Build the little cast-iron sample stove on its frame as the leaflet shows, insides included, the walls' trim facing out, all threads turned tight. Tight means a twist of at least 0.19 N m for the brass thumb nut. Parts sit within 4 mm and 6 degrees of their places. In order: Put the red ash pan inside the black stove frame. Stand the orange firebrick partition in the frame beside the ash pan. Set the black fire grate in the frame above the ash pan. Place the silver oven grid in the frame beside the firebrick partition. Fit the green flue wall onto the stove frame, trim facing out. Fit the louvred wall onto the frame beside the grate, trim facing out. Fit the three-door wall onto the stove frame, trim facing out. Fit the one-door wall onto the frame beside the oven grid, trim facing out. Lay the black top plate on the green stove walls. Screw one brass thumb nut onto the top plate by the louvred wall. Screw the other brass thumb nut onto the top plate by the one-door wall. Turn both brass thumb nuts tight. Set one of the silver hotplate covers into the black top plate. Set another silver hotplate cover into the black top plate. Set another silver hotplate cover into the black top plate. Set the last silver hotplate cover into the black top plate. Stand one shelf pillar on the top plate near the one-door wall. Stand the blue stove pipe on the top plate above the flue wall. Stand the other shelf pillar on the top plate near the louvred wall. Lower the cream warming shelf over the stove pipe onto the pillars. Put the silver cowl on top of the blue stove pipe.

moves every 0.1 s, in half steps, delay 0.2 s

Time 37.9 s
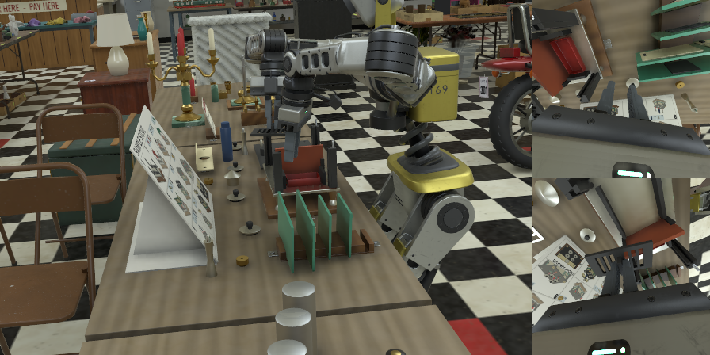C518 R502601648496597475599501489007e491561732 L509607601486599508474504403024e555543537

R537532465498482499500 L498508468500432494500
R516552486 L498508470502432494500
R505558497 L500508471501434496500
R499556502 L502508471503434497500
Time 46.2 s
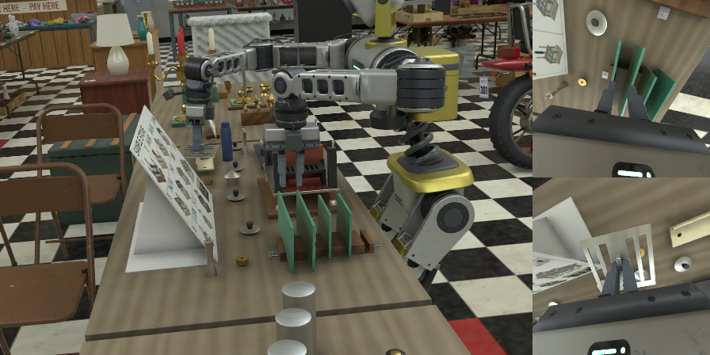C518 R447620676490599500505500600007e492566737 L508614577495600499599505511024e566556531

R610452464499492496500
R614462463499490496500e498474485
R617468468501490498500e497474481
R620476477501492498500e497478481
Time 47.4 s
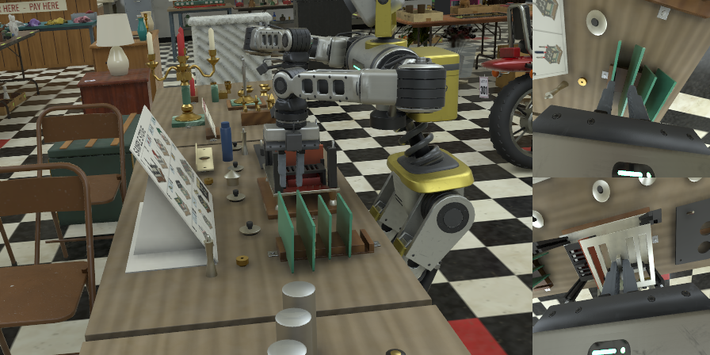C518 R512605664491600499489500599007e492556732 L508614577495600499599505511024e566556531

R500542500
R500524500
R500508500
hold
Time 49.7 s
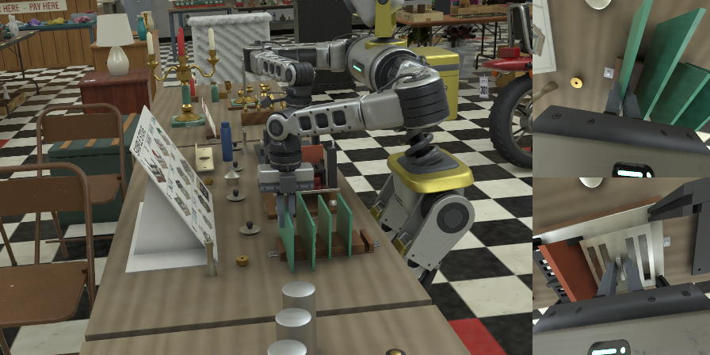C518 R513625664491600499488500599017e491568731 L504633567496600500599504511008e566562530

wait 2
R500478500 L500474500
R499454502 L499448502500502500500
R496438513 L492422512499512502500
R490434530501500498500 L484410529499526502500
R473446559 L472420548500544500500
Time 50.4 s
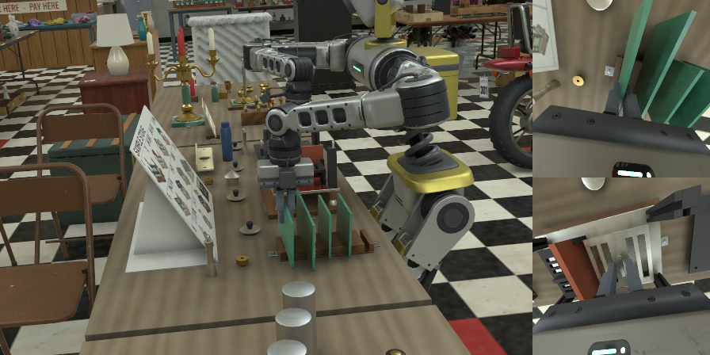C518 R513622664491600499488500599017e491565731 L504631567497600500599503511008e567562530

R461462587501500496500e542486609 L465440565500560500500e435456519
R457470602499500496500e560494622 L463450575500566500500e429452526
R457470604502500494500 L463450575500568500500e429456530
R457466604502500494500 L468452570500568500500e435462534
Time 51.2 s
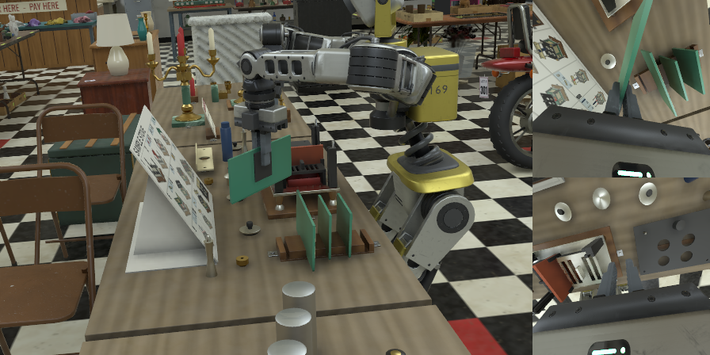C518 R499601698497600499488500599017e512560768 L493604592498600502575503434008e545547540

R481486547501500498500 L493462562500568500500e459480536
R489494524 L496464561499566502500e463480535
R496498507 L500464560499566502500e468480535
L503464557498568499500e467482538
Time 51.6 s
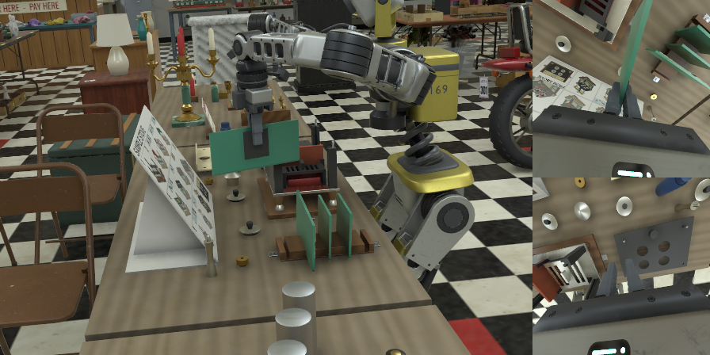C518 R493597712500600499488501599017e522561777 L490598604500600502539502408008e534542548

L503466557498568499500e468484539
L504470559500568500500e468488539
L506472560499566502500e470490540
L510476561499566502500e472488542
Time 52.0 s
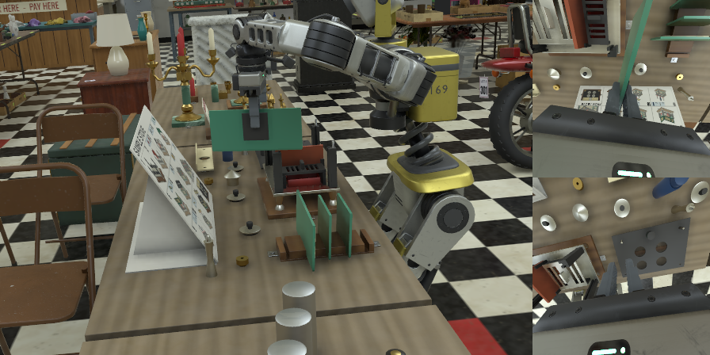C518 R492596714500600500488500599017e523561777 L490591617501600501489501401008e527538556

L512480561500568500500e472492542
L515484560500568500500e471496544
L515486560500566500500e473498544
L516488561499566502500e475498547
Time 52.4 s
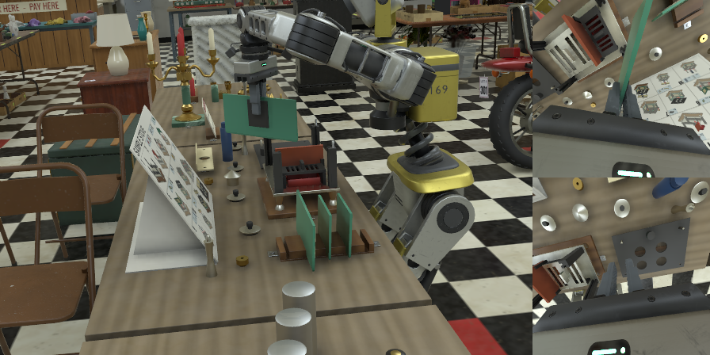C518 R492596714500600500488500599017e523561777 L492586632501600500437501423008e520536565

L518492561499566502500e477498547
L518504557500562500500e478504544
L513514549500554500500e479510538
L509528529502532501500e484516520
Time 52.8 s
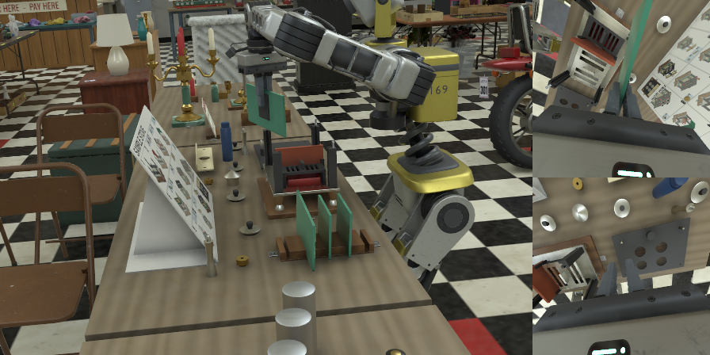C518 R492597714500600500488500599017e523561777 L496584645500600500407500463008e515536576

L504532509502512501500e491516504
L500522500e496510499
L501506498e500502500
hold
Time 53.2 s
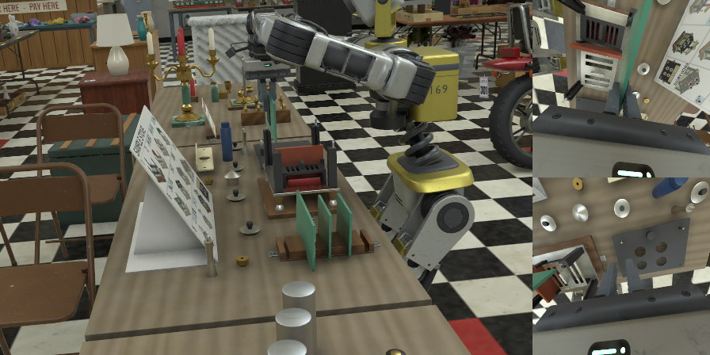C518 R492596714500600500488500599017e523561777 L498590652500600500401500489008e511539581

hold
L500494500
hold
hold
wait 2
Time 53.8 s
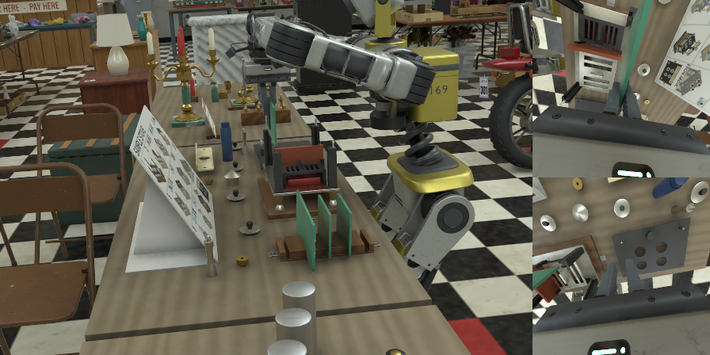C518 R492597714500600500488500599017e523561777 L498592652500600500401500489008e511540581

hold
L502494501
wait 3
L500504500498500499500
L500512500
L500514500
L500512500
L501506498
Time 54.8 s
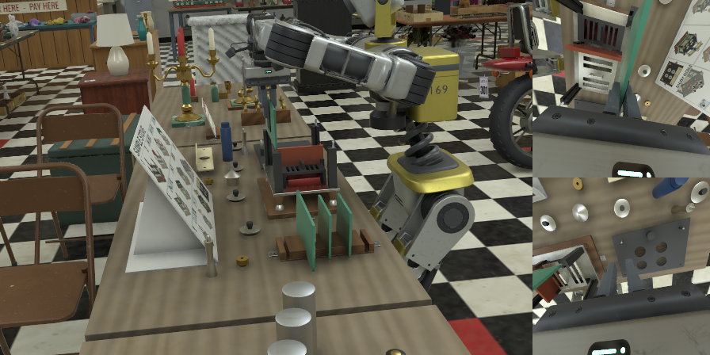C518 R492597714500600500488500599017e523561777 L498594652500600499401500489008e510541581

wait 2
L502494501
L502498501
L502514501
L500534500
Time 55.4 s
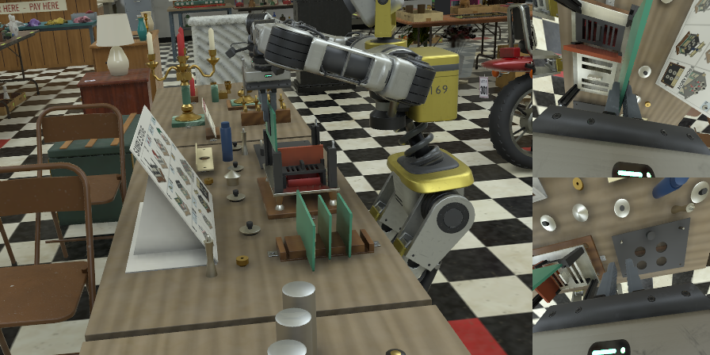C518 R492597714500600500488500599017e523561777 L498596652500600499401500489008e510542581

L500548500
L500556500
L502558501
L502556501
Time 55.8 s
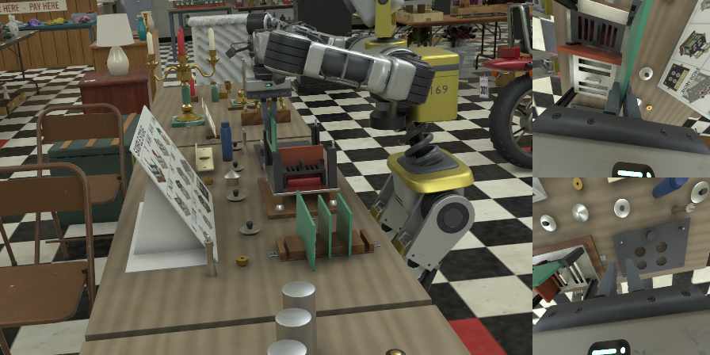C518 R492597714500600500488500599017e523561777 L498603652500600499401500489008e509545581

L500546500
L500534500
L500518500
L501508502500500500510
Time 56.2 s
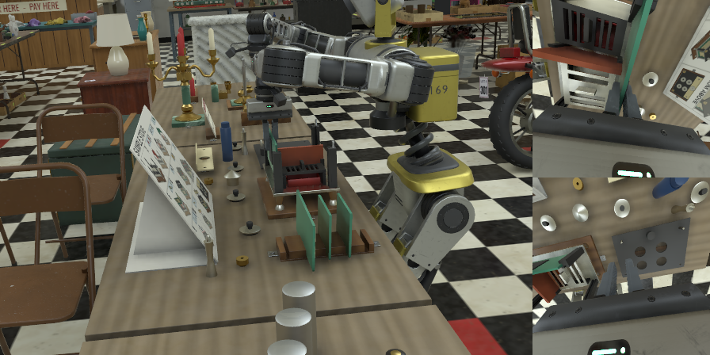C518 R492597714500600500488500599017e523561777 L498615652500600499401500489008e507552581

L502500501500500500509
hold
hold
hold
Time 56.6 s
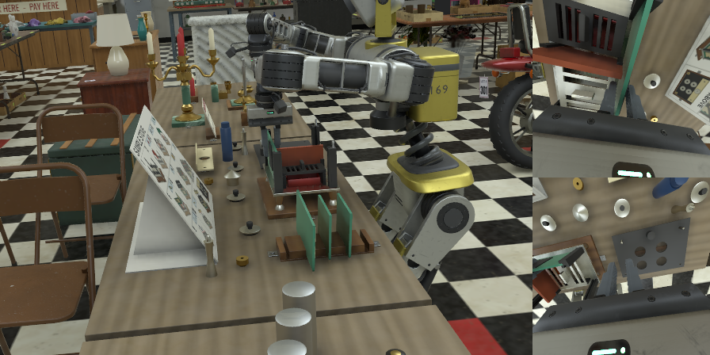C518 R493596714500600500488500599017e523561777 L498619652500600500401500489017e507553581

L500500500
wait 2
R497516512500500500535 L500474500
R495536526 L500448500
R493560540 L501426498e512458495
R491576549 L500422485500500500505e516458486
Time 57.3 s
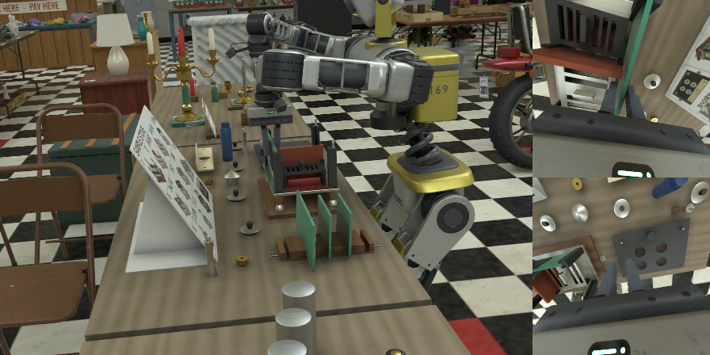C518 R492598715500600500488500599019e523561777 L498617652500600499401500489017e507553581

R488586557 L504444447e528472450
R485588560 L507476407
R486584556 L508500382499500502500
R488576551502500501500 L510508374
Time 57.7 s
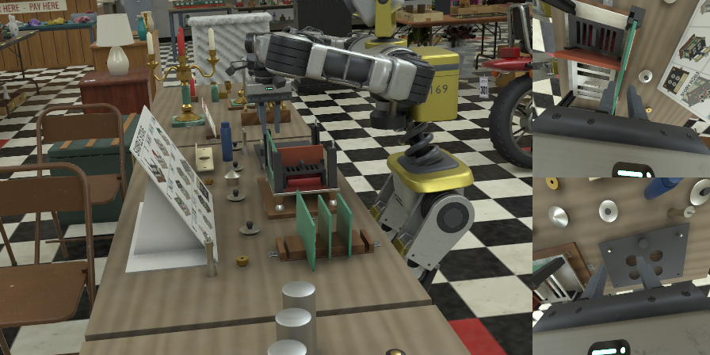C518 R490613725500600500488500599052e533566783 L498603647500600500401500489022e511545576

R491558541 L510514372
R494538528 L508516372499500502500
R498520514 L506518373
L506520373e600528430
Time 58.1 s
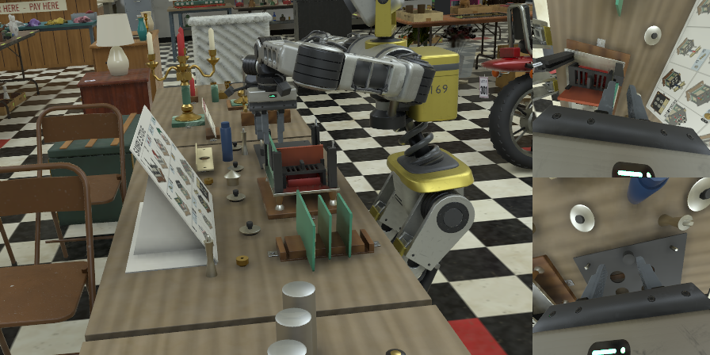C518 R488629736500600500488500599052e540569785 L500604620499600500401499489022e525549553

L506522373498498501500e603528441
L507520375e602528453
L508518380499500502500
L508516388499500504500
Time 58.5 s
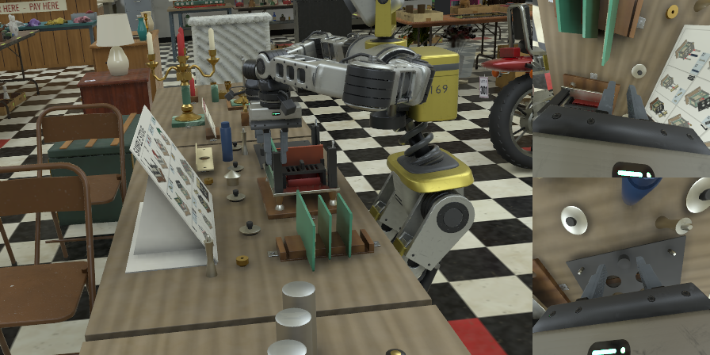C518 R488632738500600500488500599052e541569786 L501607596498600500401498489022e547556536

L509512413
L508508442
L502504469
hold
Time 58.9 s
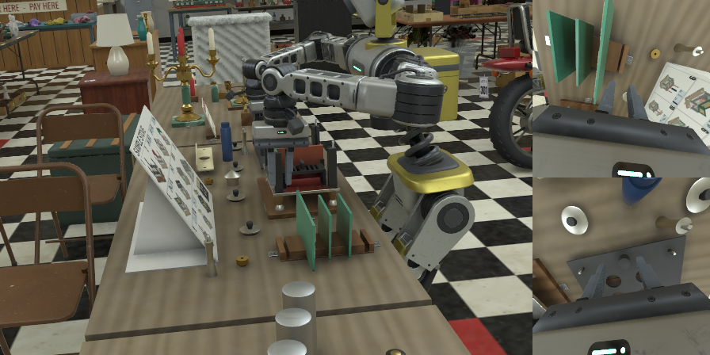C518 R488632738500600500488500599052e541569786 L503611571495600500401495488022e566562530

hold
hold
hold
B498500500
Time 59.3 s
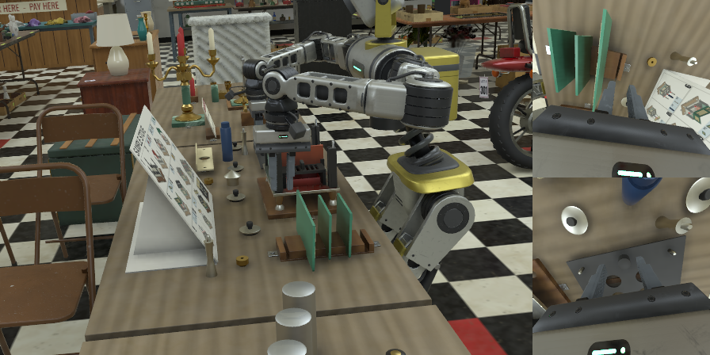C518 R488632738500600500488500599052e541569786 L503612566495600500401495488022e568563530

B490500500
B475500500
B462500499
B458500499
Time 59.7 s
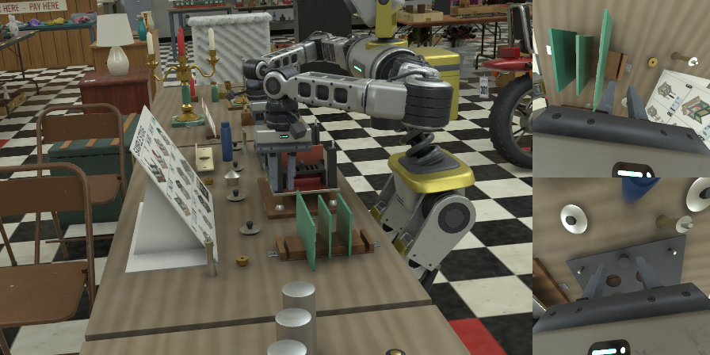C518 R489632738500600500488500599052e542569786 L504612566496600499401495488022e569563530

B467500499
B483500500
hold
hold
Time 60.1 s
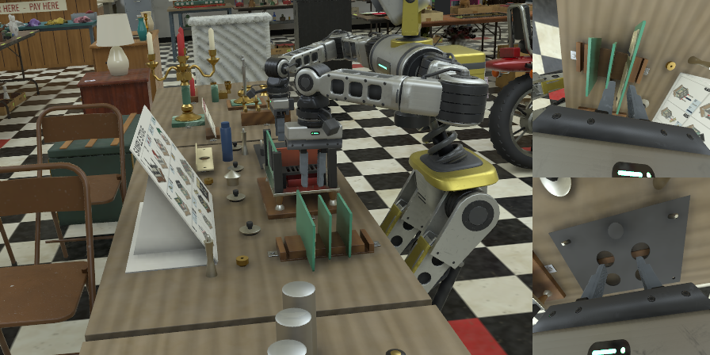C518 R505632740500600500488500599052e558569788 L521612568495600499401495488022e585563532

hold
hold
hold
L512520503
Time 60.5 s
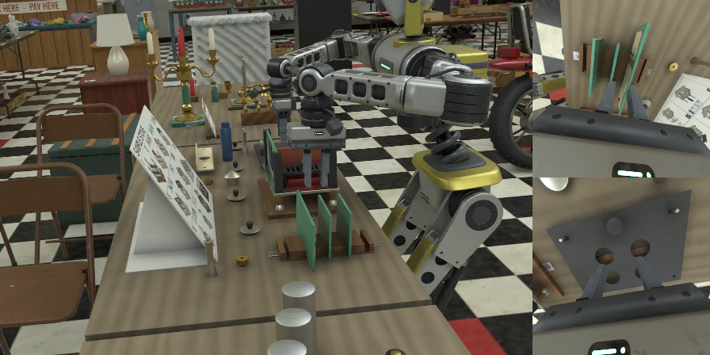C518 R506632740500600500488500599052e559569788 L521612568495600499401495488022e586563532

L524540504501502498500
L520552503
L510556503
L504554501
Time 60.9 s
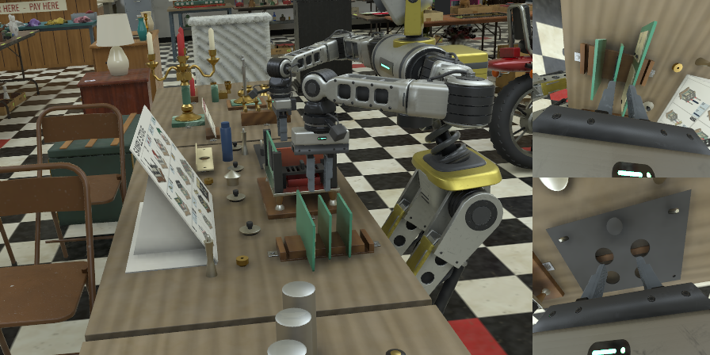C518 R506632740500600500488500599052e559569788 L523616569496600499401496489022e588564532

L502546501
L500526500
hold
hold
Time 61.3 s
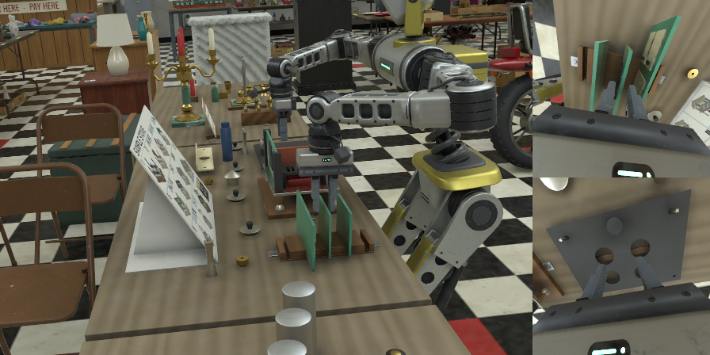C518 R506632740500600500488500599052e559569788 L525627569496600500401496489022e588566532

L500500500500500500478
hold
hold
hold
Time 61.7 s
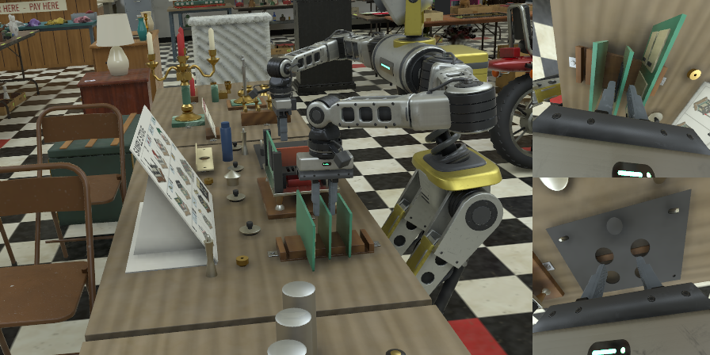C518 R506632740500600500488500599052e559569788 L525628569496600500401496489010e588566532

hold
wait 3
L496500499
hold
hold
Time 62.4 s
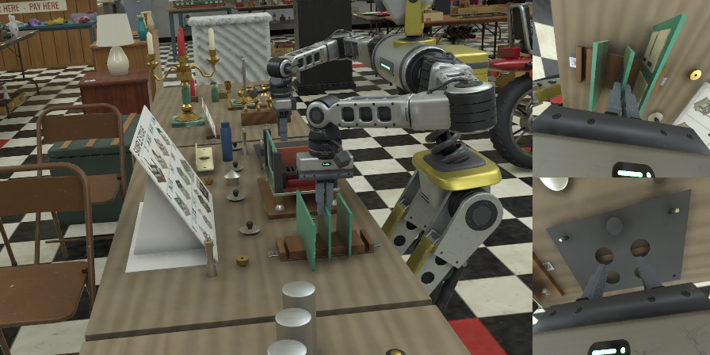C518 R506632740500600500488500599052e559569788 L525628569497600500401496489005e588566532

hold
L498476499
L498448501
L496426515499504502500
